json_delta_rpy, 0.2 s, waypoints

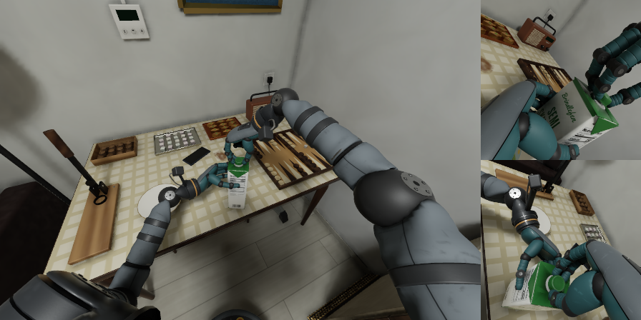R 480 173 238, 0 1 -100, -4 100 1, 19, tips 15 29 124, 24 63 125, 6 63 125, -9 40 59, -21 40 54. L 478 182 158, 33 -93 -17, -94 -34 0, 61, tips 15 -8 124, 21 -84 126, 4 -85 125, -12 -85 122, -27 -85 109. Camera 132 33 583, 69 27 -68, 36 -93 0

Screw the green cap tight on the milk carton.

{"right": {"position": {"x": 0.3, "y": -0.3, "z": 0.3}, "rotation": {"roll": -0.5, "pitch": -0.2, "yaw": -7.0}, "grip": 0.05, "thumb": {"thumb_x": 2.0, "thumb_y": 20.1, "thumb_z": -6.2}, "index": {"index_x": -1.8, "index_y": -10.6, "index_z": -3.2}, "middle": {"middle_x": -0.1, "middle_y": -10.4, "middle_z": -4.1}, "ring": {"ring_x": 0.0, "ring_y": 0.0, "ring_z": -2.1}, "little": {"little_x": 0.3, "little_y": 0.2, "little_z": -0.8}}, "left": {"position": {"x": -0.2, "y": -1.1, "z": -1.1}, "rotation": {"roll": -0.1, "pitch": 0.1, "yaw": -0.1}, "grip": 0.48, "thumb": {"thumb_x": -2.4, "thumb_y": -18.9, "thumb_z": -2.0}, "index": {"index_x": -0.4, "index_y": 9.3, "index_z": -0.4}, "middle": {"middle_x": -0.1, "middle_y": 4.2, "middle_z": -0.9}, "ring": {"ring_x": 0.2, "ring_y": 2.1, "ring_z": 0.0}, "little": {"little_x": 0.0, "little_y": 1.3, "little_z": 0.2}}}
